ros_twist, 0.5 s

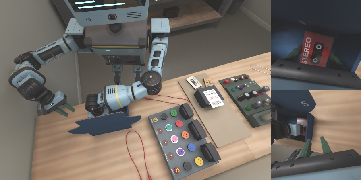R 523 -236 159, 15 38 -91, 56 -79 -24, 32. L 525 -80 20, 15 4 -99, 25 -97 0, 86. Base. Camera 744 155 795, -50 -6 -86, -6 100 -3

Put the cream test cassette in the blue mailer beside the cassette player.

right_twist: {linear: {x: 0.000, y: 0.000, z: 0.000}, angular: {x: 0.00, y: 0.00, z: 0.00}}
right_gripper: {position: 0.032}
left_twist: {linear: {x: 0.000, y: -0.001, z: 0.069}, angular: {x: 0.00, y: 0.00, z: 0.00}}
left_gripper: {position: 0.094}
cmd_vel: {linear: {x: 0.000, y: 0.000}, angular: {z: 0.000}}
